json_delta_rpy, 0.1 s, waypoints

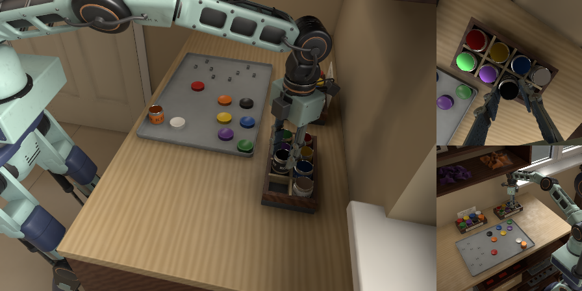R 716 -26 98, 1 -1 -100, 65 -76 1, 42. Base. Camera 613 -589 637, -7 72 -69, 99 12 3

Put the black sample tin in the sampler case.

{"arm": {"position": {"x": 0.3, "y": 0.7, "z": -19.6}, "rotation": {"roll": 0.3, "pitch": -0.1, "yaw": -0.1}, "grip": 0.24}, "base": {"forward": 0.1, "left": 0.0, "turn_left": 0.0}}
